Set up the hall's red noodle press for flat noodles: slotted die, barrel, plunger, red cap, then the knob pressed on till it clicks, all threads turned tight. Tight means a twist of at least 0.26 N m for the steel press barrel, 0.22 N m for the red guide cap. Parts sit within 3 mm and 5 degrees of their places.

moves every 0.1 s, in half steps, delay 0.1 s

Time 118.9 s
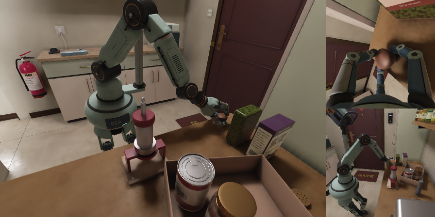C533 R577605400582557508443582495037t500484646i528515646m473515646e475500421

R458402470500512500500
R442404460500516500500
R432412452500520500500
R425420448500522500500
R422426445499524502500
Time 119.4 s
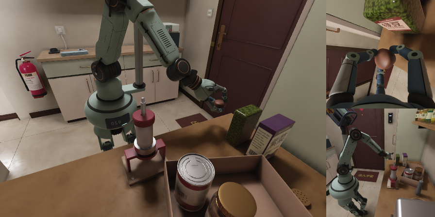C533 R562580390582557496443582503037t500484646i528515646m473515646e453486429

R420432444499526502500
R419434441500526500500
R417438441500524500500
R416442438500524500500
R414442438500526500500
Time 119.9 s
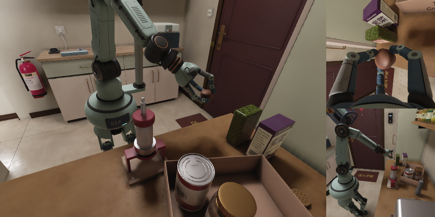C533 R539561374579557477445582516037t500484646i528515646m473515646e434479440

R414444438499526502500
R416446438499526502500
R415446436500526500500
R411448434500526500500
R411450434499524502500
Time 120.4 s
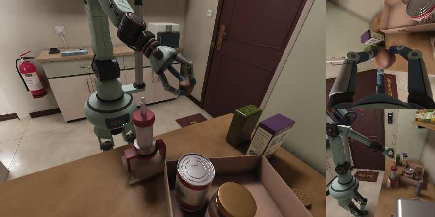C533 R515546356571557459451582529037t500484646i528515646m473515646e425477450

R413454435499522502500
R415462436500518500500
R418472437500514500500
R435492449499512502500i479490492m522490491
R462516470499508502500
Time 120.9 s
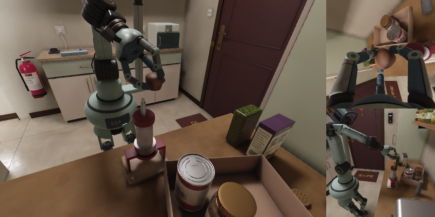C533 R491535339563557448456582537037t500484646i528515646m473515646e426477452

R483524488500504500500
R495514496
hold
hold
R500500500
hold
